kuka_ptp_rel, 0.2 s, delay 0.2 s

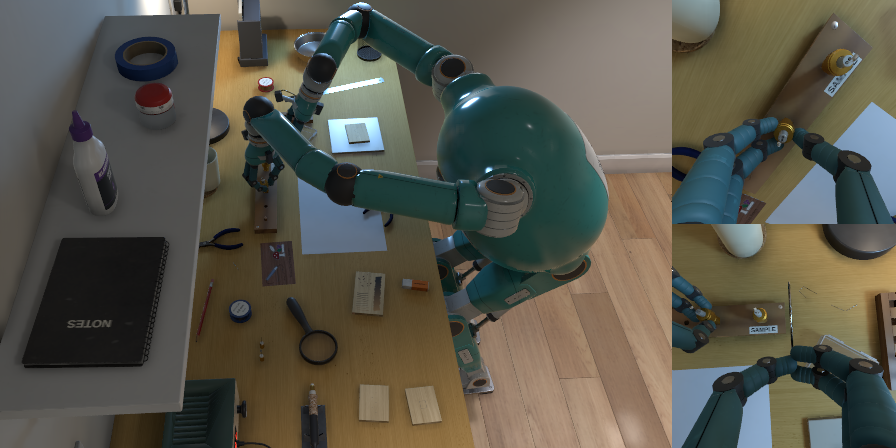R joints 112 79 -61 122 -100 88 -19, 536 -202 95, 38 0 -93, -2 -100 -1, 0, tips 0 4 134, 12 15 135, -12 14 135. L joints 127 19 -71 49 -91 95 -93, 606 -79 48, 0 0 -100, -87 -49 0, 11, tips 0 17 145, 12 -14 147, -12 -7 146. Torso joints 278. Base. Camera 541 1232 1294, -6 -68 -73, -100 8 1

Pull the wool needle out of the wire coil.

R: PTP_REL {A1 0.01, A2 0.03, A3 0.02, A4 0.06, A5 0.01, A6 0.01, A7 0.04}
L: PTP_REL {A1 0.17, A2 -0.18, A3 -0.16, A4 -0.24, A5 0.29, A6 0.00, A7 -23.23}
L: GRIP(0.0)
L: SET_middle({middle_x 0.0, middle_y -0.8, middle_z 1.0})
